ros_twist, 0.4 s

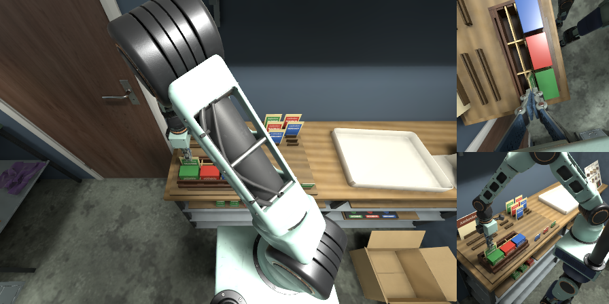R 411 306 948, 0 0 -100, -100 0 0, 0. Base. Head 0 55. Camera -8 135 1581, 57 0 -82, 0 -100 0

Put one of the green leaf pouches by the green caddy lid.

twist: {linear: {x: 0.000, y: 0.001, z: -0.012}, angular: {x: 0.00, y: 0.00, z: 0.00}}
gripper: {position: 0.000}
cmd_vel: {linear: {x: 0.000, y: 0.000}, angular: {z: 0.000}}
head: {pan: 0.00, tilt: 0.00}
